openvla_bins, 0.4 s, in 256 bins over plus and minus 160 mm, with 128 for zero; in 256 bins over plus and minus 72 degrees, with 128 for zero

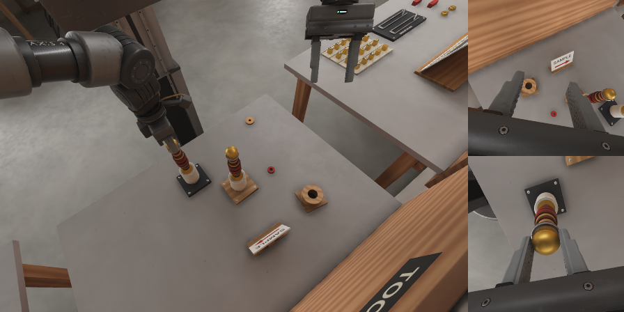R -180 -36 635, 11 51 85, 52 70 -49, 33. L 196 -160 447, 0 97 25, -99 -4 16, 55. Base. Camera 756, -11 -51 -85

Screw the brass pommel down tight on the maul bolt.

128 128 128 138 173 203 0 128 128 128 128 128 128 128 128 128 128
